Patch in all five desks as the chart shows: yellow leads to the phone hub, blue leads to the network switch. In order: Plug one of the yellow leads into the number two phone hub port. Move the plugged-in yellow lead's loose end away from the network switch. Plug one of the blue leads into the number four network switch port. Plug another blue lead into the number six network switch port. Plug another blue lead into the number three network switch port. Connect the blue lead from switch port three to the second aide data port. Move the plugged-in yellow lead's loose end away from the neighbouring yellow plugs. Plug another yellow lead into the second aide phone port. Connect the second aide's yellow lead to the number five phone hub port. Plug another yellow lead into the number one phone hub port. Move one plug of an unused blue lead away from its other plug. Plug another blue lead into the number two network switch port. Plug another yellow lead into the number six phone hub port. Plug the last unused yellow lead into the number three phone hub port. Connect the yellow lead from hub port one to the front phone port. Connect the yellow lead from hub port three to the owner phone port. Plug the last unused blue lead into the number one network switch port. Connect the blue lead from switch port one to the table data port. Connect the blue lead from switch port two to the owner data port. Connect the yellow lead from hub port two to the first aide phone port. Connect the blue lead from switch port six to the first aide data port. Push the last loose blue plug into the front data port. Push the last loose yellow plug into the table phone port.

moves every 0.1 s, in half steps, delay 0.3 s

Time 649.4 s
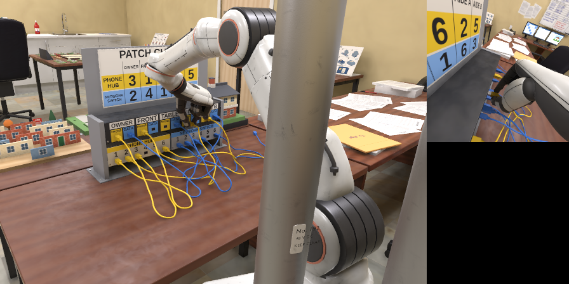C520 R483586537492594534580486558001t520551676i523582678m509565588r486562579l469559572e519506408

R493500504502506500500t505520493i503481493
R498500501505504503500t506523492i504478492
R500500498509500506500t506525491i504475490
Rt507527489i505472488
R500500500501500502500
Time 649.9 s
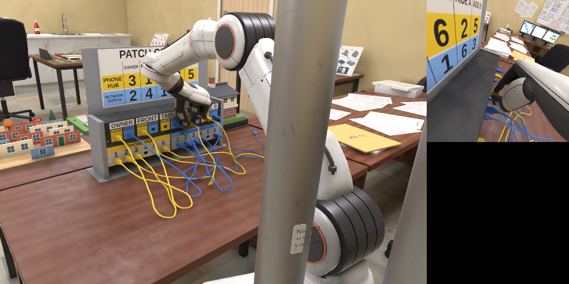C520 R482586538493593535583486554000t519552676i523582678m509565588r486562579l469559572e517508410

hold
Rt507527490
R498498500
R498498501
R497500503
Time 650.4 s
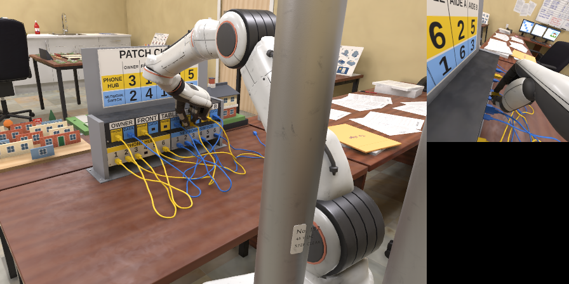C520 R482586538491592538584486553000t519552675i523582678m509565588r486562579l469559572e518507409

hold
R498498500
hold
hold
R502498500t506521493i503479492
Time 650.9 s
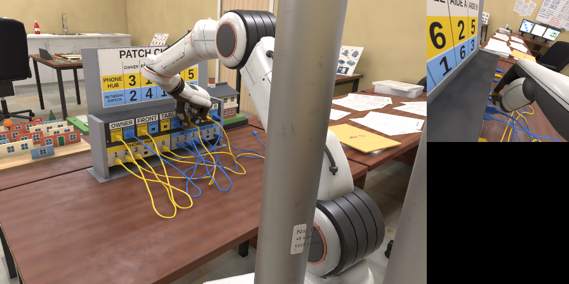C520 R482586538491592538584486553000t519552676i523582678m509565588r486562579l469559572e518507409

R504496499t502507498i501493498
Rt500499500i500501500
Ri500501500
R510500494497496503500t500499500i500502500
R515500491494492509500t501499500i500502500
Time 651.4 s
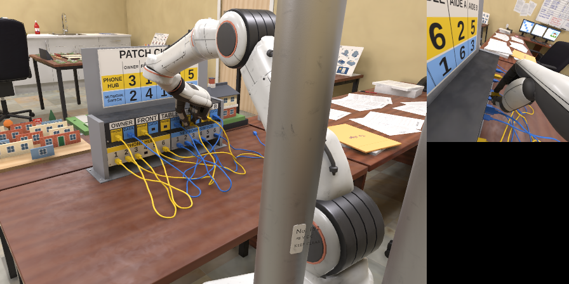C520 R482586538491592538583486553002t519550676i522583678m509565588r486562579l469559572e518507409

R519500490491490510500t500497500i499504500
R517500488491488510500t500497500
R517500490491488510500i500502500
R517500490492490508500t501498500i500501500m500498507r500497504l501498505
R510498492495494505500t502498500m500497510r500498504l500498504
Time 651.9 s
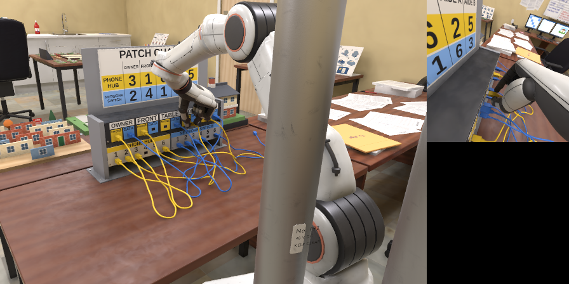C520 R485587535481593531579496561008t519547676i522587678m509565588r486562579l469559572e523503406

Rm500496509r500497509l501497508
Rm500500508r500499505l500499504
Rm500501507r500496506l502497505
Rt501501501i500498500m500501507r500499507l501499506
Rt501503501i500495500
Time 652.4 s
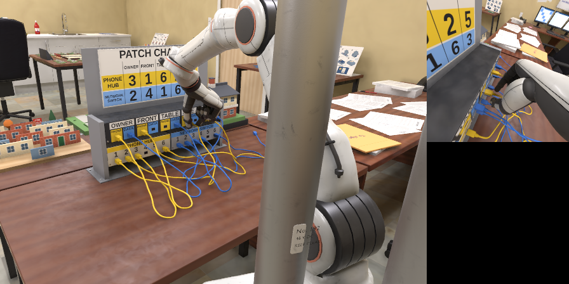C520 R486587534477594527577500564008t521545676i522588678m509560599r486558587l469556579e526501405

Rt500504500l500501503
Rt500505500i500495500
Rt500505500i501495500
Rt500504500i501495500
Rt500505500i501495500
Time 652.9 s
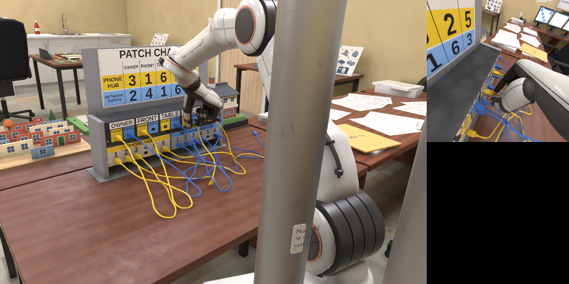C520 R486587534477594527577500564001t521549677i522583678m509561606r486557594l470555585e526501405

Rt500505500i500495500
Rt500502500i500499500
Rt501514495i502485494m500500498r500500498l501500498
Rt503532487i506468486m500499495r500500496l501500496
Rt505543480i508457478r500500496l501501496
